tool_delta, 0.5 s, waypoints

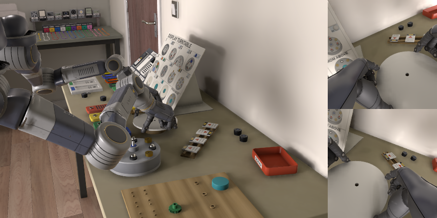R -24 560 1252, -9 94 32, 97 0 25, 72, tips 14 -14 121, 16 103 125, 6 44 74, -10 40 66, -22 39 60. L -62 559 1378, 8 94 -33, -96 -1 -27, 72, tips 15 12 123, 15 -106 123, 6 -44 74, -10 -40 66, -22 -39 60. Base. Camera 596, -1 36 93, 100 2 0

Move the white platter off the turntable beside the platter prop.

R500496515501501498485t504505501i504489502m500500500r500500500l500499501 L500501514500501501485t507489503i503504501m500500500r500500500l500500500 B500500500
